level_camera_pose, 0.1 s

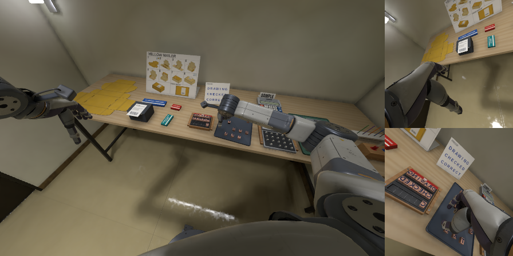R 156 502 520, 0 100 0, 25 0 97, 21, tips 15 22 124, 15 72 126, 6 44 74, -10 40 66, -21 39 59. L -374 316 303, 0 100 0, 26 0 -96, 96, tips 15 12 123, 21 -106 124, 4 -106 125, -13 -107 122, -28 -104 102. Base. Camera 573, 0 73 69, 100 0 0
R539625380500600500525500597021t500500500i500500500m500500500r500500500l500500500 L407579326500600500526500404096t500500500i500500500m500500500r500500500l500500500 B500500500

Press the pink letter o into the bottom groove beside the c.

R551629380500600499527500596020i500499500l501500499 L406579326500600500526500404096
